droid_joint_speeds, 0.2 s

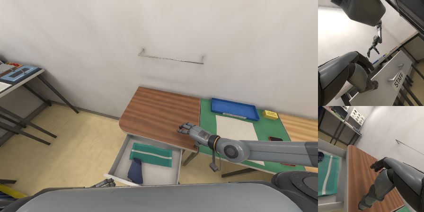R joints 42 99 -100 134 -77 -22 137, 342 -161 892, 26 20 -94, 70 64 33, 96, tips 17 -13 122, 29 106 124, 6 107 125, -18 107 121. L joints -6 84 -94 107 28 70 -20, 133 229 788, 35 -67 -65, -29 59 -76, 31, tips 17 -21 123, 26 -69 125, 6 -69 125, -15 -69 121. Torso joints 695. Base. Head -2 52. Camera 126 -2 1443, 62 -2 -78, -3 -100 0

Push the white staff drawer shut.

[0.01, 0.03, 0.01, 0.03, 0.02, 0.02, -0.01, 0.00, 0.000, 0.000, 0.000, 0.000, 0.000, 0.000, 0.000, 0.000, 0.000, 0.000, 0.000, 0.000, -0.07, -0.71, -0.13, -0.91, 0.16, 0.97, -0.10, 0.75, 0.000, -0.005, 0.000, -0.001, 0.015, 0.000, 0.000, 0.015, 0.000, 0.001, 0.015, 0.000, -0.011, 0.000, 0.000, 0.00, 0.00, 0.00]
